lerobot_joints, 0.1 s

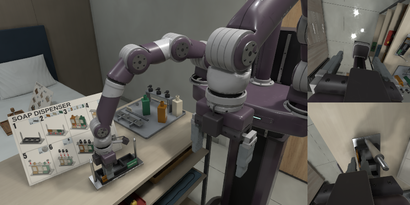R joints 16 70 13 69 0 27 -11, 510 -317 51, 0 0 -100, -8 -100 0, 18. L joints -9 24 4 97 0 55 9, 467 122 384, 0 0 -100, 0 -100 0, 94. Torso joints 840. Base. Camera 795 290 692, -60 -66 -45, -73 69 -4
{"right_j1.pos": 15.9, "right_j2.pos": 70.2, "right_j3.pos": 13.5, "right_j4.pos": 69.0, "right_j5.pos": -0.1, "right_j6.pos": 27.2, "right_j7.pos": -11.0, "right_grip.pos": 19, "left_j1.pos": -9.2, "left_j2.pos": 23.6, "left_j3.pos": 4.0, "left_j4.pos": 97.1, "left_j5.pos": 0.0, "left_j6.pos": 55.3, "left_j7.pos": 9.2, "left_grip.pos": 100, "t1.pos": 840.3, "forward.pos": 0.0, "left.pos": 0.0, "turn_left.pos": 0.0}

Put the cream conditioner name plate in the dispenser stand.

{"right_j1.pos": 15.9, "right_j2.pos": 68.1, "right_j3.pos": 13.7, "right_j4.pos": 70.6, "right_j5.pos": -0.1, "right_j6.pos": 27.5, "right_j7.pos": -11.0, "right_grip.pos": 19, "left_j1.pos": -9.2, "left_j2.pos": 23.6, "left_j3.pos": 4.0, "left_j4.pos": 97.2, "left_j5.pos": 0.0, "left_j6.pos": 55.2, "left_j7.pos": 9.2, "left_grip.pos": 100, "t1.pos": 840.4, "forward.pos": 0.0, "left.pos": 0.0, "turn_left.pos": 0.0}
